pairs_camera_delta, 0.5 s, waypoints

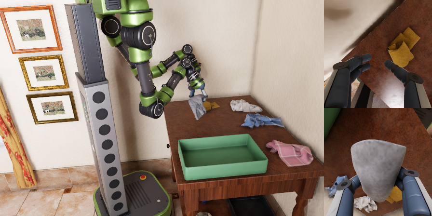R 222 -36 1462, 14 92 38, -82 -11 57, 20, tips 0 -19 146, 12 18 147, -12 18 147. L 230 -181 1747, 3 85 53, 76 32 -56, 29, tips 0 23 145, 12 -23 146, -12 -24 146. Base. Camera 1542, -5 -90 -43

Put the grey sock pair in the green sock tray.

R: position x=+82 y=+52 z=-187 rotation rx=+0.4 ry=+3.5 rz=+1.9 grip=-2 thumb thumb_x=+0 thumb_y=+1 thumb_z=+0 index index_x=+0 index_y=-1 index_z=+0 middle middle_x=+0 middle_y=-1 middle_z=+0 | L: position x=+84 y=+30 z=+10 rotation rx=-5.3 ry=-16.8 rz=-10.6 grip=-1 thumb thumb_x=+0 thumb_y=+1 thumb_z=+1 index index_x=+0 index_y=+0 index_z=+0 middle middle_x=+0 middle_y=+1 middle_z=+0 | base forward=+0 left=+0 turn_left=+0.0
